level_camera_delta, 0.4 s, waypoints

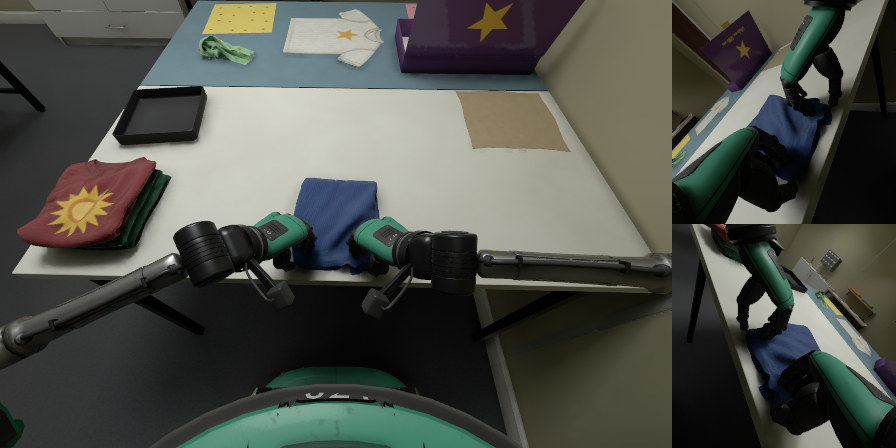R 56 493 232, -5 100 7, -59 -8 80, 26, tips 15 27 124, 21 67 125, 4 67 126, -12 68 122, -28 70 110. L -73 494 242, 5 100 7, -60 9 -79, 26, tips 15 -27 124, 21 -67 125, 4 -67 125, -13 -68 122, -28 -70 110. Base. Head 0 51. Camera 1298, 0 84 54, 100 0 0

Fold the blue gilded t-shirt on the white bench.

R500507501500500500501t500499500i500499500m500501499r500500500l500500500 L500507500500500500501t500500501i499500500m500500500r500500500l500500500 B500500500 E500500
